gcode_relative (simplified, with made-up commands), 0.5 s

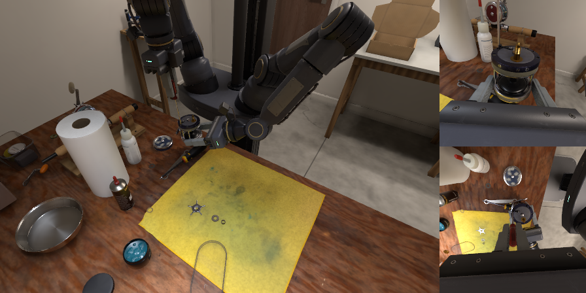R 449 72 245, -3 8 -100, -99 -17 1, 11. L 412 99 72, 30 -89 -34, -95 -32 0, 69. Base. Camera 863 514 594, -60 -41 -69, -56 83 0

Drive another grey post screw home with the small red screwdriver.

T1 G91 G1 X2.3 Y2.5 Z-0.1 A-1.4 B-4.7 C64.1 S0.0
T2 G91 G1 X0.0 Y0.0 Z0.0 A0.0 B0.0 C0.0 S59.4
